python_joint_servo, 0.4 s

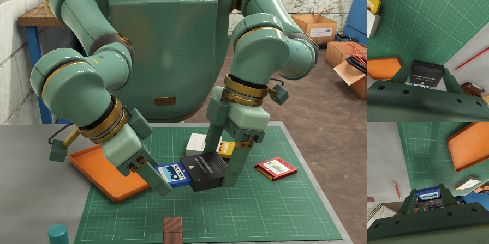R joints 83 -24 46 52 93 158 8, 645 -78 894, -11 55 -83, -98 -17 1, 56. L joints 83 6 -49 64 104 -122 7, 631 28 893, 4 -27 -96, 99 17 0, 74. Torso joints 221. Camera 1169 -130 1254, -88 16 -45, 18 98 1
right.servo_j([1.453, -0.411, 0.802, 0.901, 1.623, 2.751, 0.134])
right.gripper.move(0.056)
left.servo_j([1.444, 0.103, -0.859, 1.109, 1.814, -2.138, 0.125])
left.gripper.move(0.074)
torso.move(0.221)

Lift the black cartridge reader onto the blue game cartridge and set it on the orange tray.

right.servo_j([1.449, -0.417, 0.800, 0.909, 1.619, 2.756, 0.131])
right.gripper.move(0.046)
left.servo_j([1.444, 0.104, -0.859, 1.110, 1.814, -2.138, 0.125])
left.gripper.move(0.064)
